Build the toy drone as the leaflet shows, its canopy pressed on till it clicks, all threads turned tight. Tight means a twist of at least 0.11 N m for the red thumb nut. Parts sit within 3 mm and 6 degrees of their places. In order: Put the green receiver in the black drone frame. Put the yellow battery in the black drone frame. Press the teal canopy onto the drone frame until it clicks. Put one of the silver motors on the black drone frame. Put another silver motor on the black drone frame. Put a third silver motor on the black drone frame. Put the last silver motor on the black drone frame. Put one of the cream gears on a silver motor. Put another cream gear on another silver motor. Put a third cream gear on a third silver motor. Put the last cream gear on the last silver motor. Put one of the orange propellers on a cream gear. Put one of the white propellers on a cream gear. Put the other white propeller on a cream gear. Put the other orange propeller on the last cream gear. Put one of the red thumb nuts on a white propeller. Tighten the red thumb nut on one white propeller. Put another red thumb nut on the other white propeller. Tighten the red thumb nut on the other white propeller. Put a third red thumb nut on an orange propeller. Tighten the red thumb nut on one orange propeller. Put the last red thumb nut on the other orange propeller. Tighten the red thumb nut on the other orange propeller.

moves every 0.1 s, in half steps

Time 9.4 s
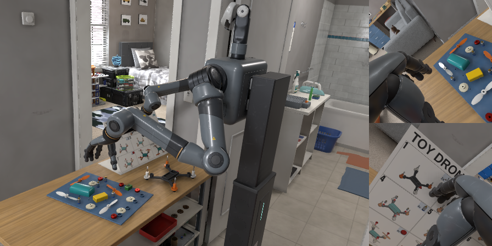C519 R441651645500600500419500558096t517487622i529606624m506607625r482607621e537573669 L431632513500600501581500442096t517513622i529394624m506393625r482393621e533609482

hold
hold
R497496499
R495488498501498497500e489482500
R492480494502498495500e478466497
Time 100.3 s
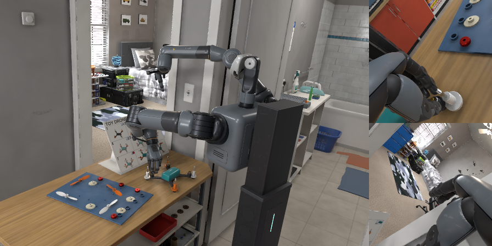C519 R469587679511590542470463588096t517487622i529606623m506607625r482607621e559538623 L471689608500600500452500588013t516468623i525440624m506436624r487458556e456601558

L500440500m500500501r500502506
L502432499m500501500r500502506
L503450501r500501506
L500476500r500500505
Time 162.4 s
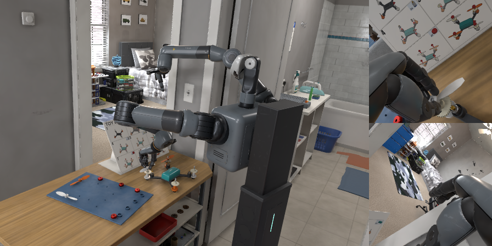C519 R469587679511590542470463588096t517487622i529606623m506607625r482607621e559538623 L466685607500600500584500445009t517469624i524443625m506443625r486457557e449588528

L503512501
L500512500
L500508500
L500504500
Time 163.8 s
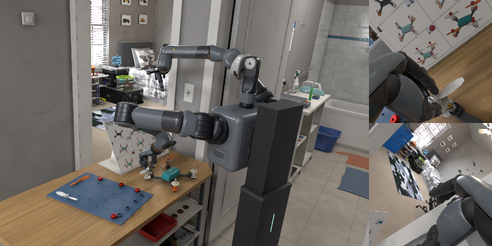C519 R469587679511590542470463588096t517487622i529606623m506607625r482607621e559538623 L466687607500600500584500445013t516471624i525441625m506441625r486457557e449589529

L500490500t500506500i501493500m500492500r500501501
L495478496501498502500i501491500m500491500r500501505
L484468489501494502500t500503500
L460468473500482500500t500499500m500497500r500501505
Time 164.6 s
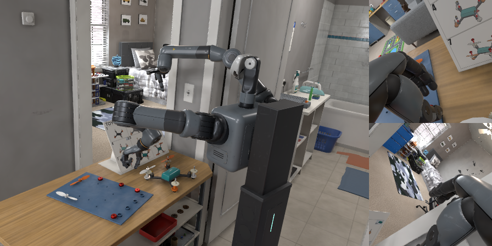C519 R469587679511590542470463588096t517487622i529606623m506607625r482607621e559538623 L444679593500600501599500483026t517475624i525432625m506432625r487459566e450584516

L397498435500436500500e505492478
L397502435500436500500e503502482
L398506432500436500500e501504490
L398508432500436500500
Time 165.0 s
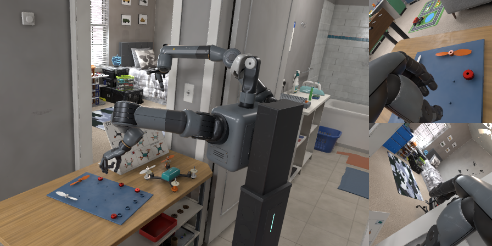C519 R469587679511590542470463588096t517487622i529606623m506607625r482607621e559538623 L421680578500600500595500532026t517475624i525432625m506432625r487460567e451584512

L397510435500436500500
L398512436500438500500
L400516435500438500500
L402520434500440500500
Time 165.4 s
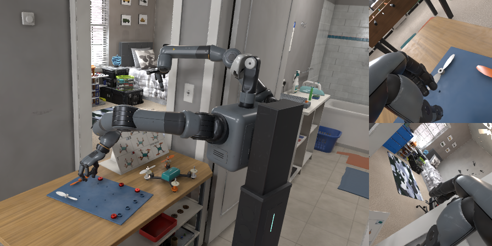C519 R469587679511590542470463588096t517487622i529606623m506607625r482607621e559538623 L399684564501600500569500573026t517475624i525432625m506432625r487460567e450588514

L403524436500444500500
L415530445501454502500
L432534455501466502500
L459536472499482503500
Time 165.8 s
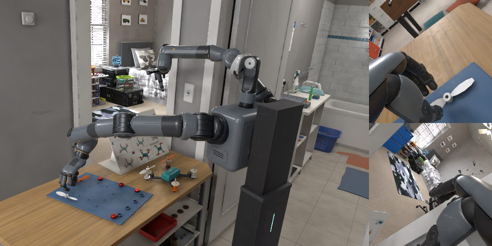C519 R469587679511590542470463588096t517487622i529606623m506607625r482607621e559538623 L381691552501600500542499591026t517475624i525432625m506432625r487460567e448598522

L480532487499494503500
L493518497
L500506500
hold
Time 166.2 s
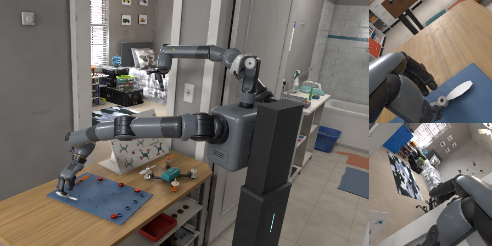C519 R469587679511590542470463588096t517487622i529606623m506607625r482607621e559538623 L380695552500600500541500591026t517475624i525432625m506432625r487460567e449602525

hold
L496506500
L494514502
L495518503
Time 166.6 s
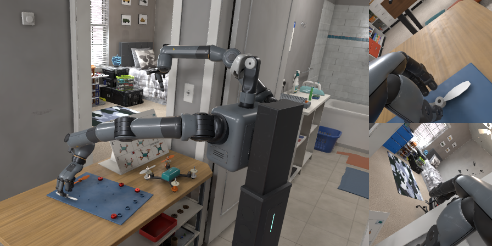C519 R469587679511590542470463588096t517487622i529606623m506607625r482607621e559538623 L379697552500600500541500591026t517475624i525432625m506432625r487460567e449603526

L497516502
L498516501
L500514500
L500510500
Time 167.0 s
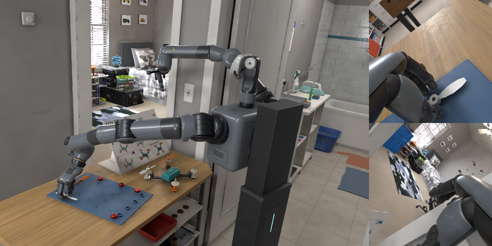C519 R469587679511590542470463588096t517487622i529606623m506607625r482607621e559538623 L379700552500600500541500591026t517475624i525432625m506432625r487460567e449606528

L500506500
L500504500
hold
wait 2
L500502500t501495500i499506500m500506500
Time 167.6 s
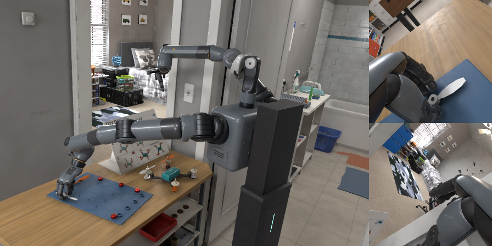C519 R469587679511590542470463588096t517487622i529606623m506607625r482607621e559538623 L379701552500600500541500591026t516475624i525432625m506432625r487460567e449606528

L500500500
Lt500494500i499507500m500506500
Lt500495500i499507500m500506500
Lt500495500i499507500m500506500
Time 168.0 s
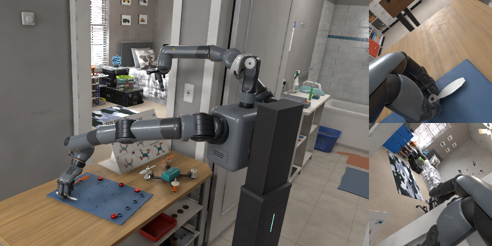C519 R469587679511590542470463588096t517487622i529606623m506607625r482607621e559538623 L379700552500600500541500591012t517469624i525440625m506440625r487460567e449606528

Lt500495500i499507500m500506500
Lt500498499i500503499m500501499
Lt501493498i500504498m500502498r500500499
Lt501489496i500505497m500504497r500500497
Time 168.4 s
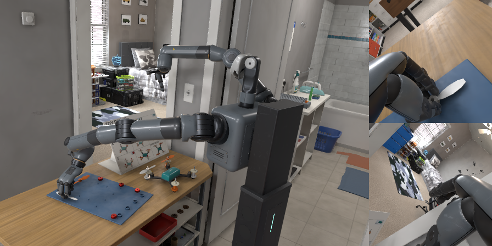C519 R469587679511590542470463588096t517487622i529606623m506607625r482607621e559538623 L379701552500600500541500591010t517469624i524443625m506442625r487460566e449606528

L501498502t501487496i500506498
L503484501r500500497
L506466501t501489497m500505498r500500497
L524452511500504500500t501490497r500500497
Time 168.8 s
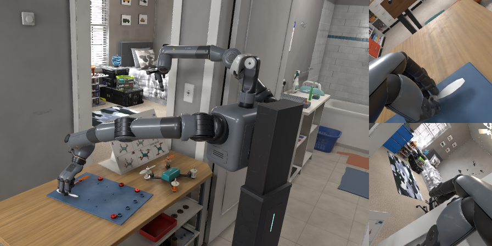C519 R469587679511590542470463588096t517487622i529606623m506607625r482607621e559538623 L380696553500600500542500591009t517467623i524442625m506442624r487460562e449603527

L549446521500510500500
L575450533500520500500r500500497
L595456542499528498500
L605464547499532498500
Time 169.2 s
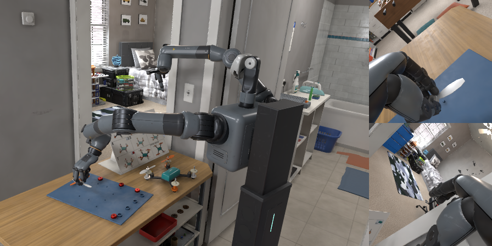C519 R469587679511590542470463588096t517487622i529606623m506607625r482607621e559538623 L397685560499600500557500582009t517467623i524443625m506442624r487460559e449592517

L609470549499536498500r500499498e507460477
L610476551499538498500
L610480551499538498500
L612482550499538498500r500499499
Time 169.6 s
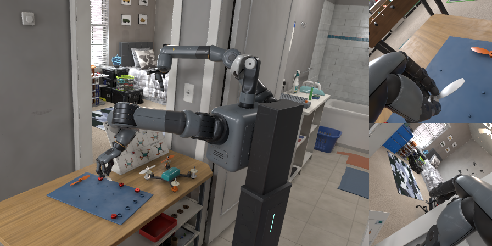C519 R469587679511590542470463588096t517487622i529606623m506607625r482607621e559538623 L421680571499600500578501563009t517467623i524443625m506442624r487459557e450585513

L612484550499538498500
L610484551500538500500
L611486553500540500500
L613490552499540498500
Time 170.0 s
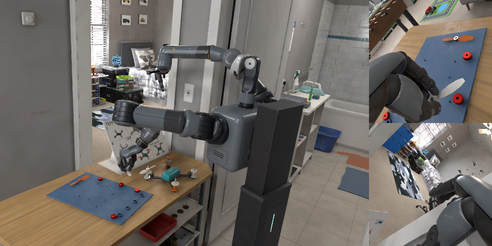C519 R469587679511590542470463588096t517487622i529606623m506607625r482607621e559538623 L446676582499600500593501537009t517467623i524443625m506442624r487458557e450584517

L612490550499540498500e496502554
L612490550500540500500e497500563
L612492550500540500500
L612494550499538498500
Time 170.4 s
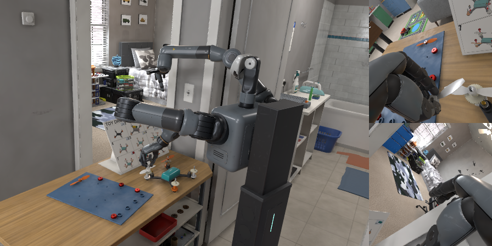C519 R469587679511590542470463588096t517487622i529606623m506607625r482607621e559538623 L471674593500600500600500507009t517467623i524443625m506442624r487458557e449585530

L613494552500538500500
L613496552500540500500
L614498549500540500500
L614498549500538500500
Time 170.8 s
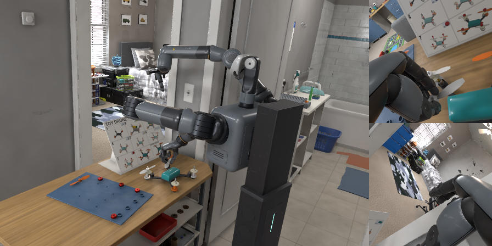C519 R469587679511590542470463588096t517487622i529606623m506607625r482607621e559538623 L495673604499600500597501477009t517467623i524443625m506442624r487458557e453588551

L614500549499538498500
L612504550499536498500
L608508548500534500500
L598512543502530499500
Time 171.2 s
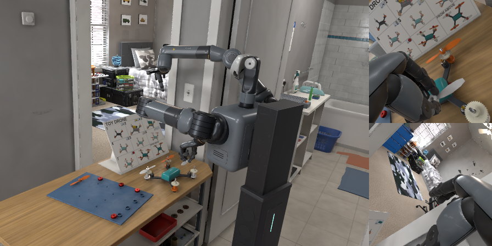C519 R469587679511590542470463588096t517487622i529606623m506607625r482607621e559538623 L519674615499600499587500452009t517467623i524443625m506442624r487458557e464593572

L581516534502522499500
L549522521502512499500
L523528509
L507520503
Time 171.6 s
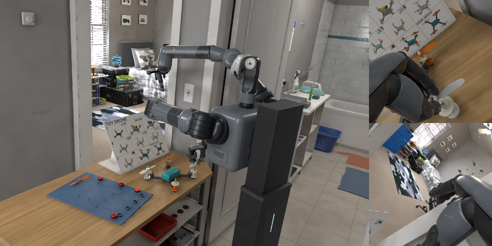C519 R469587679511590542470463588096t517487622i529606623m506607625r482607621e559538623 L529679619500600500584500445009t517467623i524443625m506442624r487458557e472597580

L500506500500500500500
hold
hold
L500504500504500500500
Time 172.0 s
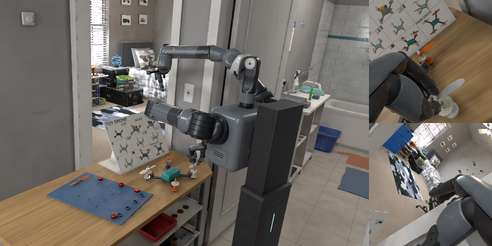C519 R469587679511590542470463588096t517487622i529606623m506607625r482607621e559538623 L529679619500600501584501445009t517467623i524443625m506442624r487458557e472597581

L497508499507500500500
L496508498i499507497r500499500
L494508499
L494510499
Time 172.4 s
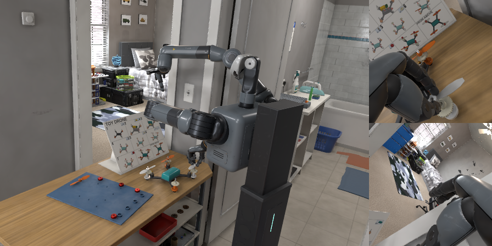C519 R469587679511590542470463588096t517487622i529606623m506607625r482607621e559538623 L528681619500600503584502445008t516468623i524443625m506442624r486457557e472598580

L494510499
L497510499
L500508500
L500506500
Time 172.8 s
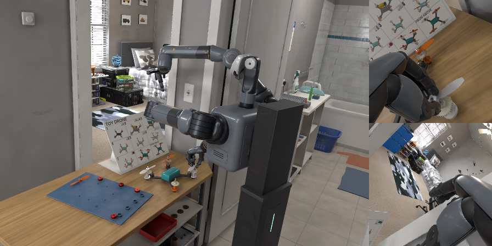C519 R469587679511590542470463588096t517487622i529606623m506607625r482607621e559538623 L527683619500600503584502445008t516468623i524443625m506442624r486457557e472599580

L500502500
hold
hold
L500504500500498500500
L503510501500496500500
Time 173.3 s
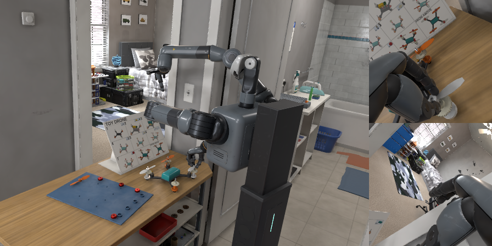C519 R469587679511590542470463588096t517487622i529606623m506607625r482607621e559538623 L527684619500600503584502446008t516468623i524443625m506442624r486457557e472599580

L503514501
L500512500
L500508500
L500506500
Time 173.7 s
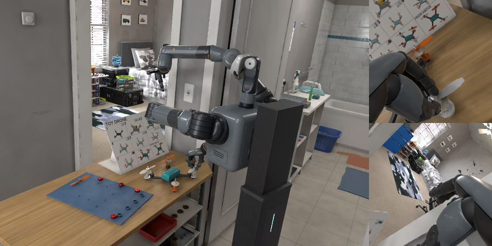C519 R469587679511590542470463588096t517487622i529606623m506607625r482607621e559538623 L528686619500600503585502447008t516468623i524443625m506442624r486457557e473601581

hold
hold
L502500499500498500500t501492498i500505499m500503499
Lt500497500i500502500m500501500
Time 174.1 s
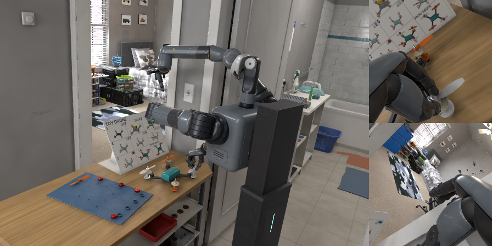C519 R469587679511590542470463588096t517487622i529606623m506607625r482607621e559538623 L528687619500600503585502447009t516468623i524443625m506442624r486457557e473601581

Lt500501500i500499500m500499500
Lt500501500m500499500
L500498500t500502499i500498499m500498499
L497492499t500502500i500498500m500498500
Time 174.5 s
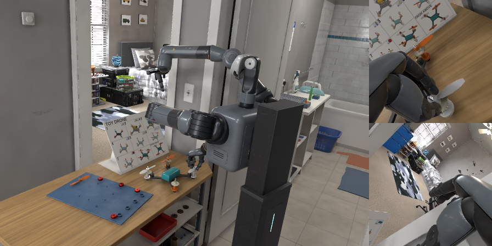C519 R469587679511590542470463588096t517487622i529606623m506607625r482607621e559538623 L528686619500600503585502447012t516470623i525441625m506440625r486457557e473601581

L491478496t500506500i501493500m500493500r500501501
L478470495i501491500m500492500r500501505
L447472491t500503500m500494500r500503506
L417478484r500502507
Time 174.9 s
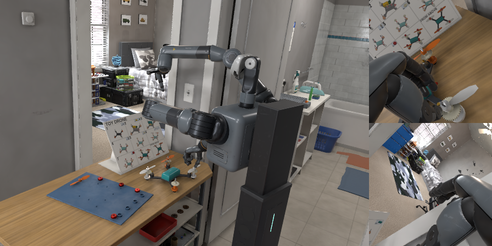C519 R469587679511590542470463588096t517487622i529606623m506607625r482607621e559538623 L522681618499600503585502447025t516475623i525433625m506433624r487459561e468596577

L393486477498500501500i500499500r500501505e434462418
Re500500500 L381490473
L376494472r500500502
L376496472r500500501
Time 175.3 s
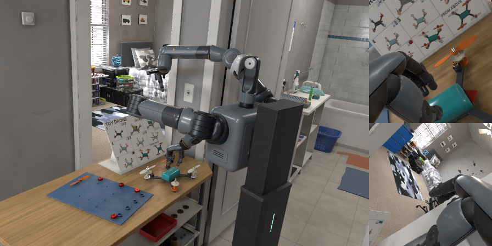C519 R469588679511590542470463588096t517487622i529606623m506607625r482607621e559538623 L497679612499600503585502447026t516475623i525432625m506432624r487460566e454587555

L375496475498498501500
L377498473
L374500473
L374502473500498500500
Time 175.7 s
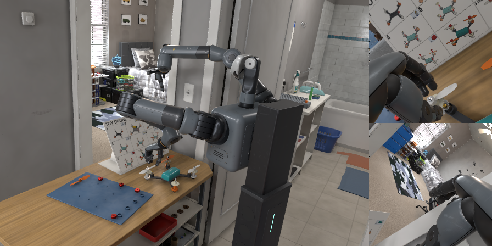C519 R469587679511590542470463588096t517487622i529606623m506607625r482607621e559538623 L470679607499600502585502448026t516475623i525432625m506432624r487460566e450581532

L376504472497498499500
L376506472e505486440
L376506472
L379506472
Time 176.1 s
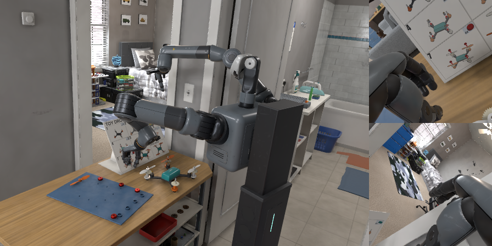C519 R469587679511590542470463588096t517487622i529606623m506607625r482607621e559538623 L442681601500600501586501449026t516475623i525432625m506432624r487460566e451578518

L379510472498498501500
L377510473
L378512471500498500500
L379514472
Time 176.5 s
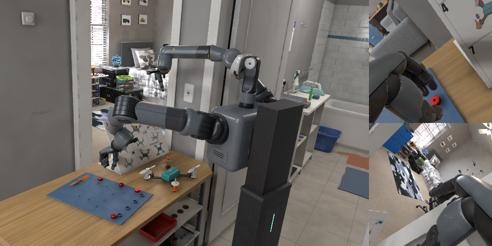C519 R469587679511590542470463588096t517487622i529606623m506607625r482607621e559538623 L415684595500600500586500450026t516475623i525432625m506432624r487460566e451580514

L380518474
L384524474498498501500
L396528478
L416530482
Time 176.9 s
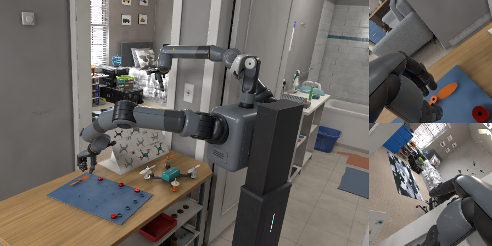C519 R469587679511590542470463588096t517487622i529606623m506607625r482607621e559538623 L390689589501600499587499451026t516475623i525432625m506432624r487460566e449587518

L446534489
L475534494
L493522500
L501508502
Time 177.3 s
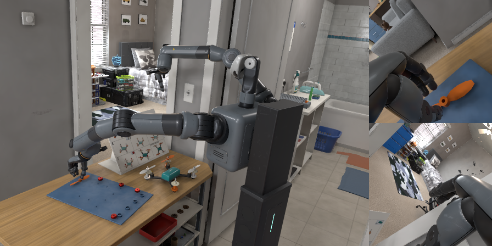C519 R469587679511590542470463588096t517487622i529606623m506607625r482607621e559538623 L382695588500600500587500451026t516475623i525432625m506432624r487460566e449595521

hold
hold
L505508504
L507514507
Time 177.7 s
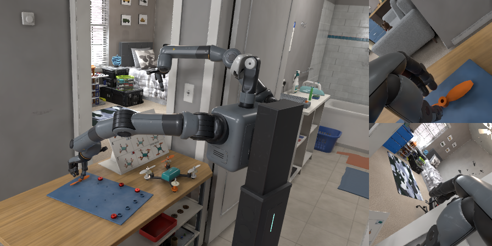C519 R469587679511590542470463588096t517487622i529606623m506607625r482607621e559538623 L382695588500600500587500451026t516475623i525432625m506432624r487460566e448595521

L507518507
L504518507
L501516502
L500514500
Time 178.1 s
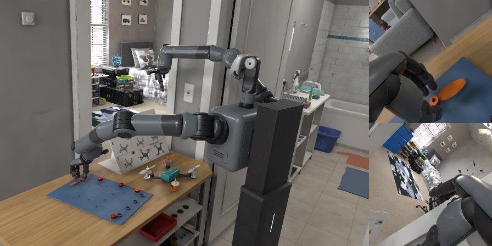C519 R469587679511590542470463588096t517487622i529606623m506607625r482607621e559538623 L383700589500600500587500451026t516475623i525432625m506432624r487460566e448598523

L500510500
L500508500
Lt501500500
hold
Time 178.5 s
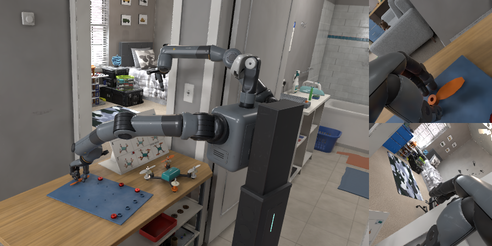C519 R469587679511590542470463588096t517487622i529606623m506607625r482607621e559538623 L383701589500600500587500451026t516475623i525432625m506432624r487460566e448599524

L500506500
hold
Lt501498500i500502500m500502500
L500504500t501496500i500505500m500505500
L500502500
Lt501496500i500505500m500505500
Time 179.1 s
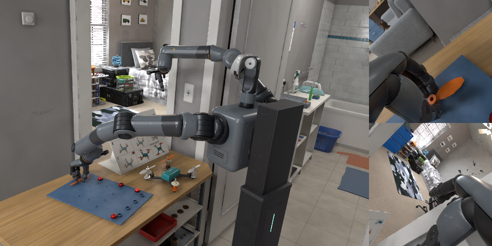C519 R469587679511590542470463588096t517487622i529606623m506607625r482607621e559538623 L383701589500600500587500451019t517472623i525436625m506437624r487460566e448599524

Lt500496500i500505500m500505500
Li500505500m500505500
Lt500496500i500505500m500505500
Lt500496500i500505500m500505500
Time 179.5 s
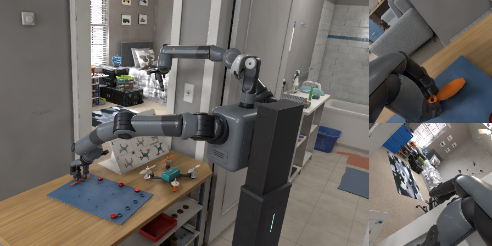C519 R469587679511590542470463588096t517487622i529606623m506607625r482607621e559538623 L383701589500600500587500451012t516470624i524442625m506442625r487460566e448599524

Lt501500500i499505500m500500499
Lt501497499i500501499m500501499
L499500498t501493498i500502498m500503498r500500499
L502486499t501488497i500503498m500505498r500500497e500480500
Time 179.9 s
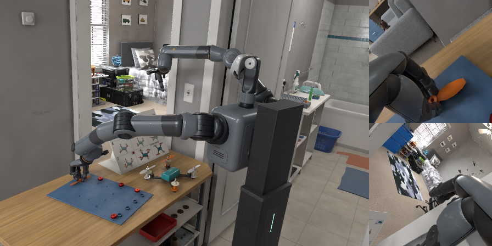C519 R469587679511590542470463588096t517487622i529606623m506607625r482607621e559538623 L383701589500600500587500451010t517469623i524443624m506443624r487460566e448598524

L504468500t501488497i500505498e500464493
L523448499501492502500m500505498r500500497e500442493
L546442497500480500500t501490497r500500497e506426487
L562448497499464498500r500500497e507442481
